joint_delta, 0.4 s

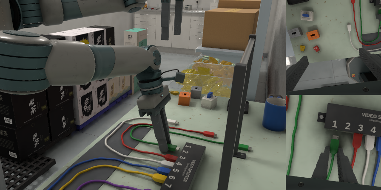R joints 84 -2 -98 75 -109 79 -99, 665 132 837, 26 0 -96, 0 -100 0, 19. L joints 97 56 -70 96 -83 115 -137, 582 399 1119, 0 0 -100, 0 -100 0, 128. Torso joints 672. Camera 877 -518 1256, -37 85 -36, 91 41 1

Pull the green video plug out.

R501526499519500496493481 L500500500499500500499500
